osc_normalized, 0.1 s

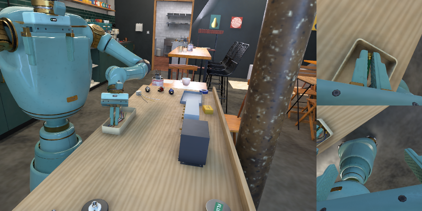R 385 -224 1161, 0 0 -100, 0 -100 0, 110. L 435 -25 893, 34 -47 -81, -79 -61 2, 7. Base. Camera 947 -591 1255, -45 82 -35, 87 50 5

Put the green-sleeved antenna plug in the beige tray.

[0.000, 0.000, 0.000, 0.000, 0.000, 0.000, -1.00, -0.001, -0.004, -0.004, -0.001, -0.016, 0.026, 0.59, 0.000, 0.000, 0.000]
